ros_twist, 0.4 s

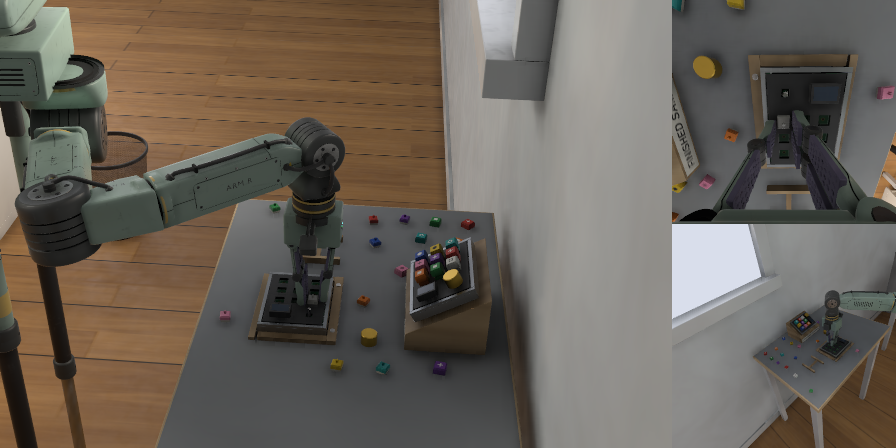R 622 -212 842, 0 1 -100, -99 12 0, 20. Base. Camera 603 -1417 1694, 4 85 -52, 100 -3 2

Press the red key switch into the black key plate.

twist: {linear: {x: 0.005, y: 0.015, z: 0.060}, angular: {x: 0.00, y: 0.00, z: 0.01}}
gripper: {position: 0.020}
cmd_vel: {linear: {x: 0.000, y: 0.000}, angular: {z: 0.000}}
